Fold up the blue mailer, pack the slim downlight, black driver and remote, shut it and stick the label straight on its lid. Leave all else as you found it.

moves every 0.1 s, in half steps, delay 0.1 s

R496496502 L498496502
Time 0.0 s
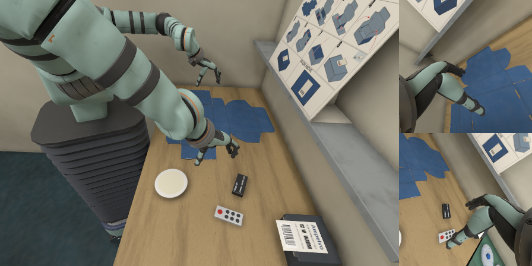C544 R515595322500600500593500536081t513490603i518589604m503590605e445497301 L515595425500600500407500464081t513510603i518411604m503411605e463554486

B497500495
L496498500 B489502483
R494496498 L492496498 B479504468
B470506454
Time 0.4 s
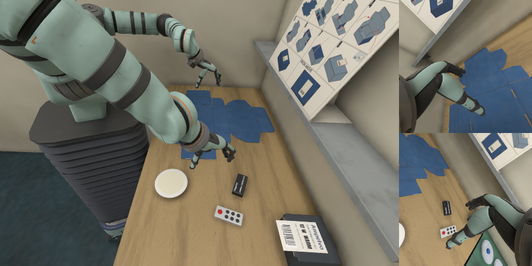C544 R509596318499600500595501533081t513490603i518589604m503590605e441497300 L513596421499600500406499467081t513510603i518411604m503411605e463554484

B462507443
B457508436
B456509433
B458509435
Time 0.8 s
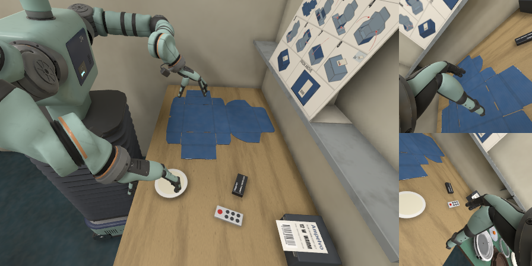C544 R473595296500600500599500515081t513490603i518589604m503590605e406497292 L495595397500600500401500485081t513510603i518411604m503411605e460553470

B462508441
B468506451
B476504464
B486502480
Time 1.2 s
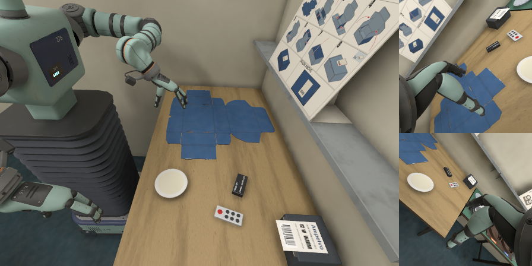C544 R438595284500600500600500498081t513490603i518589604m503590605e370497290 L477595379500600500400500502081t513510603i518411604m503411605e454554456

hold
hold
hold
hold
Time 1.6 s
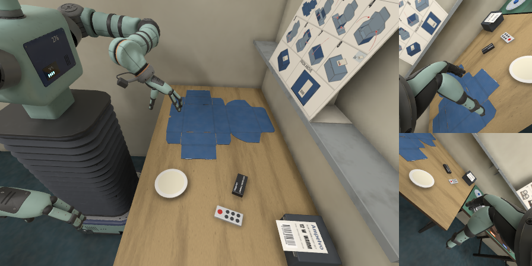C544 R434595282500600500600500496081t513490603i518589604m503590605e362497291 L475595377500600500400500504081t513510603i518411604m503411605e452554453

hold
hold
hold
hold
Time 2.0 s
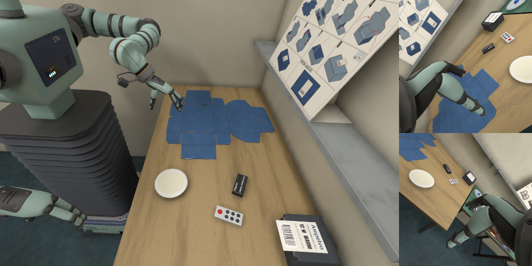C544 R433595283500600500600500496081t513490603i518589604m503590605e362497291 L475595377500600500400500504081t513510603i518411604m503411605e452554453

hold
hold
L506494504496502502500
L520488508490502504500e498530516
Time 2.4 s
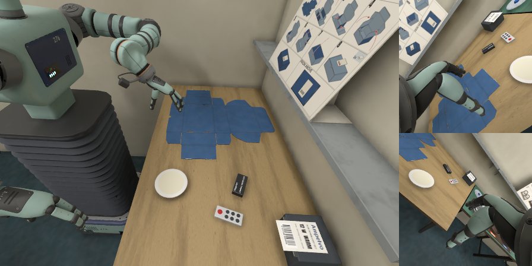C544 R434595282500600500600500496081t513490603i518589604m503590605e362497291 L475595377499600500400500504081t513510603i518411604m503411605e452554453

L540484520484502504500e494556528
L564486542480502504500e490572542
L590496574480498502500e480586554
L607510617482492500500e468598562
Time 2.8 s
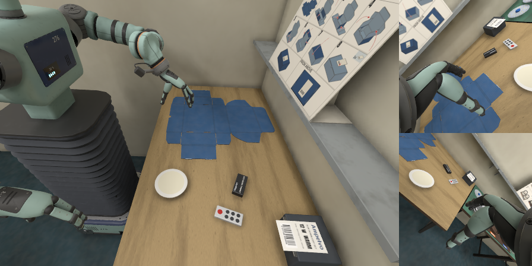C544 R434595282500600500600500496081t513490603i518589604m503590605e362497291 L487592383495599487400496506081t513510603i518411604m503411605e451564460

L613532665486486498500e454604570
L605560710494480496500e440604576
L583584748506474496500e430596574
L547600768514472498500e422586568
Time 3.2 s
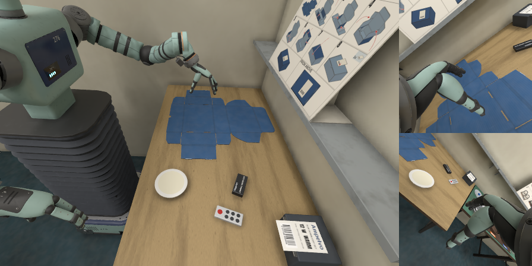C544 R434595283500600500600500496081t513490603i518589604m503590605e362497291 L511602422498598479400496495081t513510603i518411604m503410605e442586475

L509604764520472502500e420572562
L479594736524476506500e426554550
L465576692522480508500e440538538
L465550632518486506500e458524526
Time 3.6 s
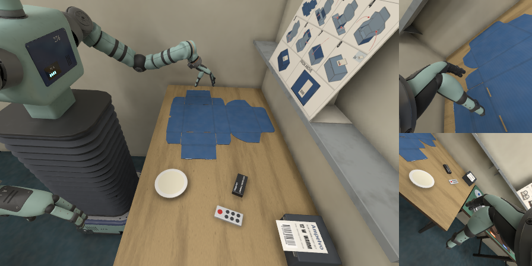C544 R434595283500600500600500496081t513490603i518589604m503590605e362497291 L513624476497600492403495476081t513510603i518411604m503410605e425602489

L478526570e476514512
L490506524506498500500
hold
hold
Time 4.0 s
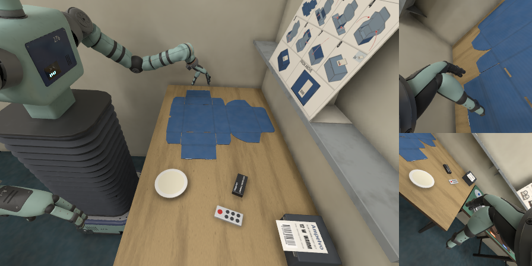C544 R434595283500600500600500496081t513490603i518589604m503590605e362497291 L509629490495600498404495471081t513510603i518411604m503410605e418605493

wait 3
L498496502
hold
hold
L498496500
R500498502
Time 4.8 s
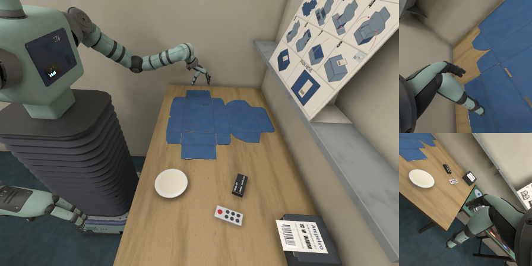C544 R434595283500600500600500496081t513490603i518589604m503590605e362497291 L509629490495600499404495471081t513510603i518411604m503410605e418605493

R508502506500496496500
R522508512500492490500
R536514516498490486500
R548518522498488482500
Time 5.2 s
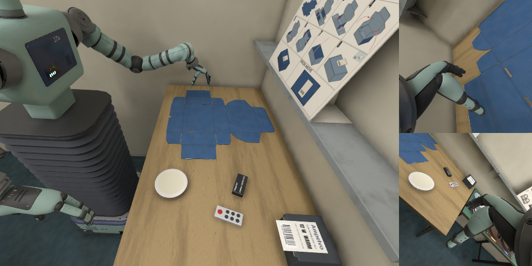C544 R438597284505600500600495500081t513490603i518589604m503590605e363500288 L509629490495600499404495471081t513510603i518411604m503410605e418605493

R560520530498486478500e520560450
R568524536496486476500e524578444
R572526542494488474500e528594444
R574528546494492472500
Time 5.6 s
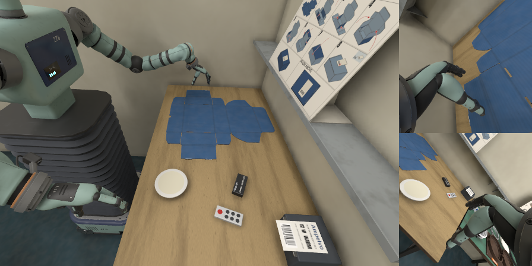C544 R453602291521598499597480511081t513490603i518589604m503590605e368512278 L509629489495600499404495471081t513510603i518411604m503410605e418605493

R574528550492496474500
R570528554492500478500
R564532556492504486500e542644478
R554534560492504494500e540652494
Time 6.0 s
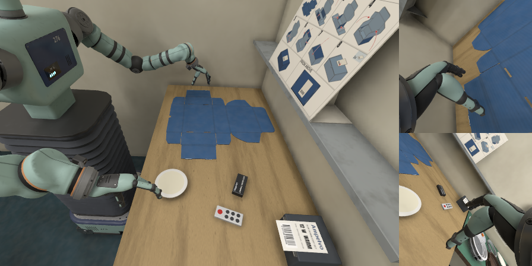C544 R470609302537593494592465514081t513490603i518589604m503590605e375537268 L509629489495600499404495471081t513510603i518411604m503410605e418605493

R540538562492504500500e536656512
R528542568492502508500e536654530
R516544572494498516500e534646546
R504542578496492522500e530636560
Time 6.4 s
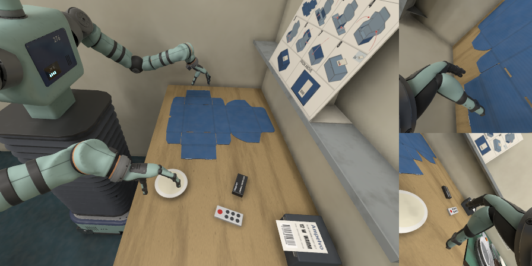C544 R478619316532594488594469514081t513490603i518589604m503590605e383571270 L509629489495600499404495471081t513510603i518411604m503410605e418605493

R496538580498484526500e526624572
R488534582502478526500e522610580
R482528582504474524500e518594584
R480520578504472522500e516578584
